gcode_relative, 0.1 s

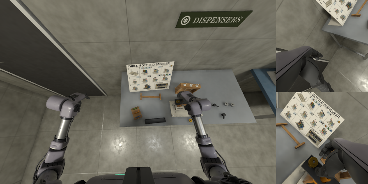R 438 -372 152, 0 1 -100, 98 20 0, 37, tips 15 21 124, 23 72 125, 5 72 125, -11 40 66, -27 38 60. L 394 405 240, -22 22 -95, -92 26 28, 96, tips 15 12 123, 26 -105 124, 5 -106 125, -16 -106 122, -40 -102 103. Base. Camera 216 -1 917, 36 -1 -93, -3 -100 0

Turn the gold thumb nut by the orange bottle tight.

T1 G91 G1 X-2.4 Y12.3 Z0.2 A0.0 B0.0 C0.0 S37.4
